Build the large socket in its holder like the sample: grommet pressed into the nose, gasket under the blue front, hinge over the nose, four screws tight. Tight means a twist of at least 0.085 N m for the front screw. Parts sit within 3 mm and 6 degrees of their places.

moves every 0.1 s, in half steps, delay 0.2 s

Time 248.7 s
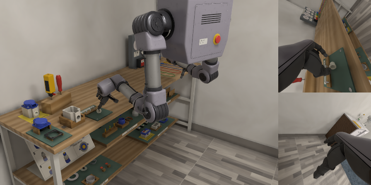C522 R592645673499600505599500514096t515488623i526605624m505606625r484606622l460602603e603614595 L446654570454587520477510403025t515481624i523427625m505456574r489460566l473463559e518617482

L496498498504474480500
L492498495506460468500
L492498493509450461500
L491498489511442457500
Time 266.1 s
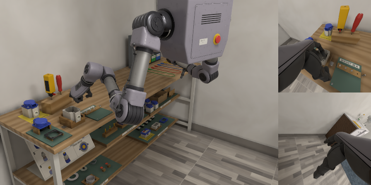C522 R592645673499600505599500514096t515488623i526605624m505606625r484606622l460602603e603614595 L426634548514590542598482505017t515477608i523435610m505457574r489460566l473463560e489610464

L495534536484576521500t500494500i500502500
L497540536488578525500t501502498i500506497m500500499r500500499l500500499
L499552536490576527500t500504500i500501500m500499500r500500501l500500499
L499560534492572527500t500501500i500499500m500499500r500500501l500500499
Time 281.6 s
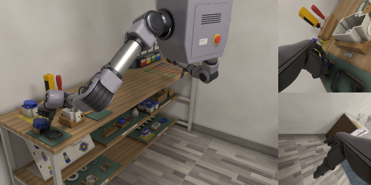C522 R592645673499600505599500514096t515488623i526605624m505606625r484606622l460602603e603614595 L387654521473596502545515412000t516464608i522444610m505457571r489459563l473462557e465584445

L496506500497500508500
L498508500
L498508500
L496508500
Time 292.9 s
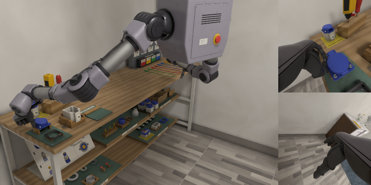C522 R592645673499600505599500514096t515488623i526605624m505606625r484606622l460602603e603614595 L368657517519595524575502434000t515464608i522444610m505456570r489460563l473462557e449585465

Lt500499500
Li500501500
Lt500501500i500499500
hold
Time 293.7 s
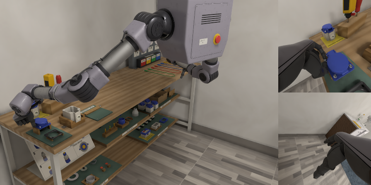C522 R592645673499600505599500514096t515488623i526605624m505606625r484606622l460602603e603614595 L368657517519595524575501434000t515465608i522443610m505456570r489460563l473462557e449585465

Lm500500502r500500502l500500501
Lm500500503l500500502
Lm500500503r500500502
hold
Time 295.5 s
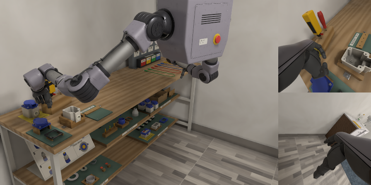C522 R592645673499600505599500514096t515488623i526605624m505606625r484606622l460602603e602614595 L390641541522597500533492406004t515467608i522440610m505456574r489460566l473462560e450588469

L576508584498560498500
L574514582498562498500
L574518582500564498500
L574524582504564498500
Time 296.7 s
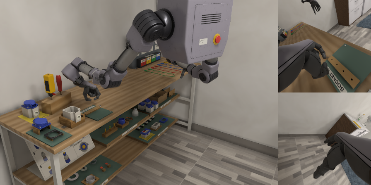C522 R592645673499600505599500514096t515488623i526605624m505606625r484606622l460602603e603614595 L434657589510598485416500445004t515467608i522440610m505456574r489460566l473462560e467597535

L524526526504524498500
L511514515502512500500
L504506504
hold
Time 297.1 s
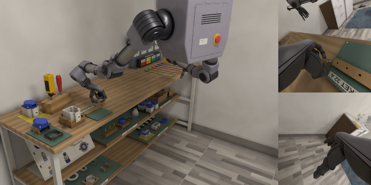C522 R592645673499600505599500514096t515488623i526605624m505606625r484606622l460602603e603614595 L439663595508599486407502463004t515467608i522440610m505456574r489460566l473462560e468590546

hold
hold
hold
L504506498
L508514497
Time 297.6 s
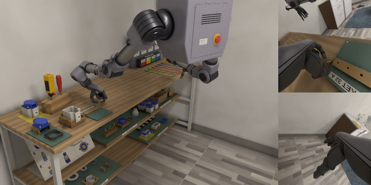C522 R592645673499600505599500514096t515488623i526605624m505606625r484606622l460602603e603614595 L440663595508599486407502462004t515467608i522440610m505456574r489460566l473462560e468591546

L510518495
L510520497
L506518498
L502516500502502500500
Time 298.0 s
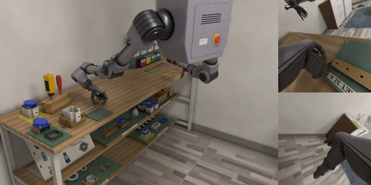C522 R592645673499600505599500514096t515488623i526605624m505606625r484606622l460602603e603614595 L441666594508599486407502462004t515467608i522440610m505456574r489460566l473462560e469592545

L500510500
L500506498500500500500
Lt500502501
hold
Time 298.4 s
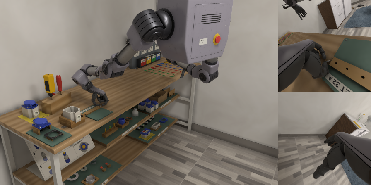C522 R592645673499600505599500514096t515488623i526605624m505606625r484606622l460602603e603614595 L441668594507599487407502463003t516466608i522440610m505456574r489460566l473462560e469591546

hold
Lt500503502
hold
Lt499503502
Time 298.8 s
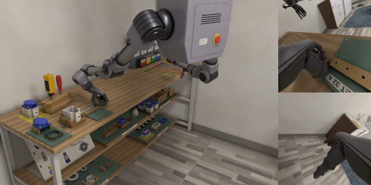C522 R592645673499600505599500514096t515488623i526605624m505606625r484606622l460602603e603614595 L441668594507599487407502463003t516466607i522440610m505456574r489460566l473462560e469591546

L502502496500504498500t499503502
L504500498500510498500
L506500498500516500500t499503502
L506502500500516500500
L504502500500512500500
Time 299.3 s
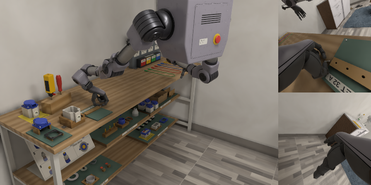C522 R592645673499600505599500514096t515488623i526605624m505606625r484606622l460602603e603614595 L442668594507599487406502467004t515467609i522440610m505456574r489460566l473462560e468589548

hold
L500502498t500501500
hold
hold
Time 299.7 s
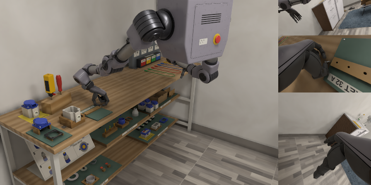C522 R592645673499600505599500514096t515488623i526605624m505606625r484606622l460602603e603614595 L442668594506599486403502474006t515468609i522440610m505456574r489460566l473462560e468586550

hold
Lt501500500
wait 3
L500502496
Lt500499500
hold
L502502496t500499500
hold
Lt501500500
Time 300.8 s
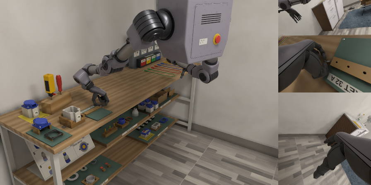C522 R592645673499600505599500514096t515488623i526605624m505606625r484606622l460602603e603614595 L442668594505599486403502474004t515467609i522440610m505456574r489460566l473462560e468587550

Lt501499500i500501500
Lt501496500i500505500
L500500498t500496500
Lt500496500i499505500
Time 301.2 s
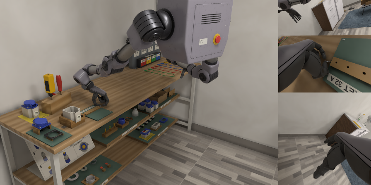C522 R592645673499600505599500514096t515488623i526605624m505606625r484606622l460602603e603614595 L442668594505599486403502474003t515467608i522440610m505456574r489460566l473462560e468587550

Lt500497500i499505500
Lt500501499i500501499
Lt501499499i500502498m500500498r500500499l500500499
Lm500500497r500500497l500500497
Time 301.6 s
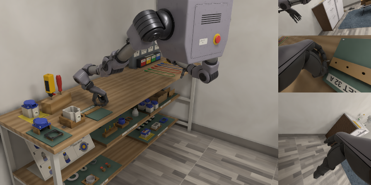C522 R592645673499600505599500514096t515488623i526605624m505606625r484606622l460602603e603614595 L442668594506599486404502474000t515463609i521446611m505456574r489460566l473462560e468587550

Lt501497499i500503499m500500497
Lm500500497r500500497
Lm500500497r500499498l500499498
Lr500499498
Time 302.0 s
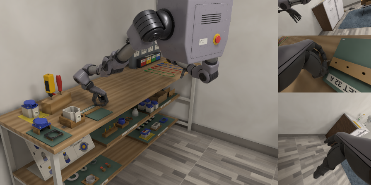C522 R592645673499600505599500514096t515488623i526605624m505606625r484606622l460602603e603614595 L442668594506599486404502474000t516464608i522446610m505456571r489460563l473462557e468587550

hold
hold
L500490500
L502480502
L502476500
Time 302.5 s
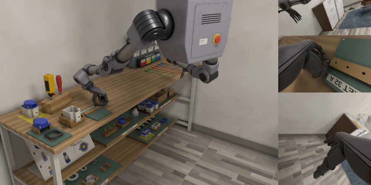C522 R592645673499600505599500514096t515488623i526605624m505606625r484606622l460602603e603614595 L442668594506599486404502474000t515464608i521446610m505456568r488459561l473461555e468588549

L502478500
L500486500
hold
hold
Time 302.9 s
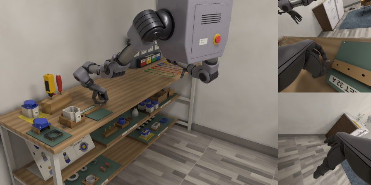C522 R592645673499600505599500514096t515488623i526605624m505606625r484606622l460602603e603614595 L443663594506599486404502474000t515464608i521446610m505456568r488459561l473461555e471592547

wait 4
L498500498
hold
hold
hold
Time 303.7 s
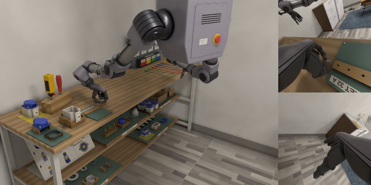C522 R592645673499600505599500514096t515488623i526605624m505606625r484606622l460602603e603614595 L442663594506599486404502474000t515464608i521446610m505456568r488459561l473461555e470591547

L494496494506488506500
L487492487513476513500
L482488473519462519500
L476484470524454524500
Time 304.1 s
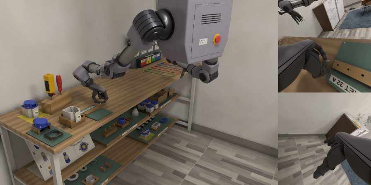C522 R592645673499600505599500514096t515488623i526605624m505606625r484606622l460602603e603614595 L441662593503599489405500469000t515464608i521446610m505456568r488459561l473461555e473598540

L472484468532448527500
L471488466536446527500
L471492462538446527500
L467494461542446525500
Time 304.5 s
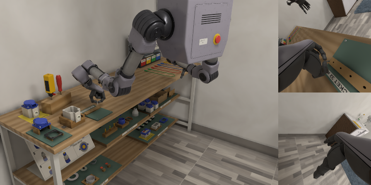C522 R592645673499600505599500514096t515488623i526605624m505606625r484606622l460602603e603614595 L436659588487599506421493440000t515464608i521446610m505456568r488459561l473461555e480611516

L467498463548450522500
L465504463551456520500
L467510463547462516500
L472514470541472511500
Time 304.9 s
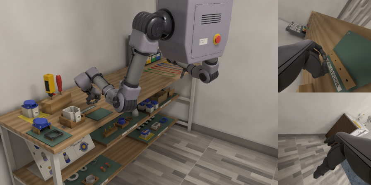C522 R592645673499600505599500514096t515488623i526605624m505606625r484606622l460602603e603614595 L428658581466590526448505415000t515464608i521446610m505456568r488459561l473461555e487616490

L481522483527482508500
L491528489514492505500
L500520496
L506510494
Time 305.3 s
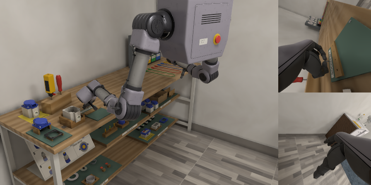C522 R592645673499600505599500514096t515488623i526605624m505606625r484606622l460602603e603614595 L423661577454579540463523410000t516464608i521446610m505456568r488459561l473461555e490615479

L508500495
L510498495
L510498495
L511498493
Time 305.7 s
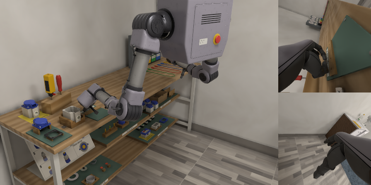C522 R592645673499600505599500514096t515488623i526605624m505606625r484606622l460602603e603614595 L424663576453579540463524410000t515464608i521446610m505456568r488459561l473461555e491615478

L509492493
L509484493t500498499i500503498
L511488493
L517496489
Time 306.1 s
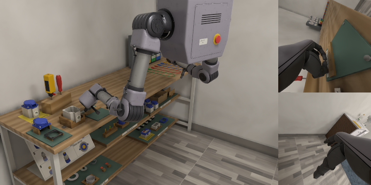C522 R592645673499600505599500514096t515488623i526605624m505606625r484606622l460602603e603614595 L426661574453579540463524410000t515464608i521446610m505456568r488459561l473461555e492614475

hold
L506500494
hold
hold
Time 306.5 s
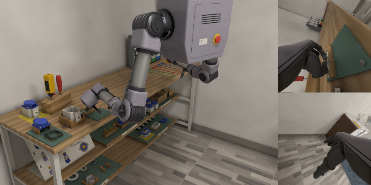C522 R592645673499600505599500514096t515488623i526605624m505606625r484606622l460602603e603614595 L429661572453579540463524410000t515464608i521446610m505456568r488459561l473461555e494614473

hold
hold
L502504502
L504506504
L504508504
